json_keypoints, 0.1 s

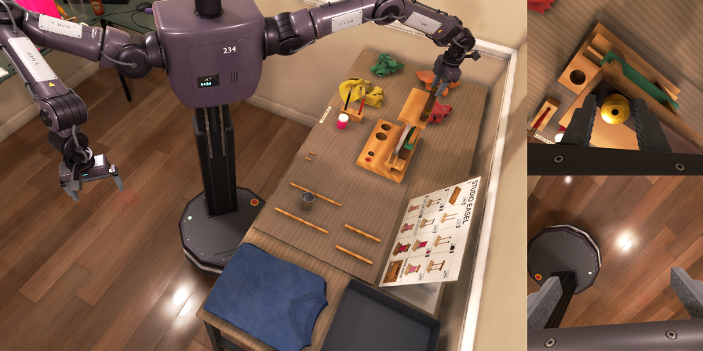R 321 -400 1159, 0 0 -100, 0 -100 0, 110. L 153 839 1123, 0 0 -100, 97 -23 0, 37. Base. Camera 999 -154 2000, -57 21 -80, 30 95 3
{"right": {"points": [321.0, -399.8, 1278.6, 320.7, -334.6, 1158.7, 321.2, -464.6, 1158.5]}, "left": {"points": [152.8, 839.1, 1242.9, 180.1, 832.3, 1122.9, 125.1, 845.4, 1122.9]}, "base": [0.0, 0.0, 0.000]}

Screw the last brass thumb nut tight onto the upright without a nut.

{"right": {"points": [321.3, -400.0, 1278.6, 321.0, -334.7, 1158.8, 321.5, -464.7, 1158.4]}, "left": {"points": [153.3, 838.8, 1243.7, 180.8, 844.4, 1123.7, 125.6, 832.3, 1123.8]}, "base": [0.0, 0.1, 0.000]}
